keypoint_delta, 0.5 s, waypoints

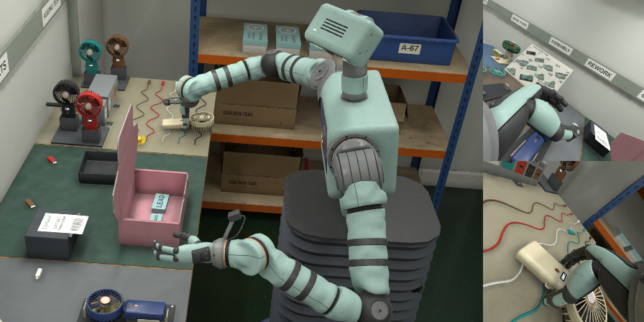R -118 1133 2035, 0 100 0, -8 0 100, 62, tips 13 2 105, 18 76 105, 4 77 105. L -96 935 1139, -67 21 71, 73 0 68, 40, tips 13 -13 104, 18 -66 105, 3 -65 105. Base. Camera 1162, 4 53 85, 100 -7 0

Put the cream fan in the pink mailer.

R500514500500501506501501493t500504500i500494500m500494500 L500500500504500503497500497t500500500i500500500m500500500 B500500500
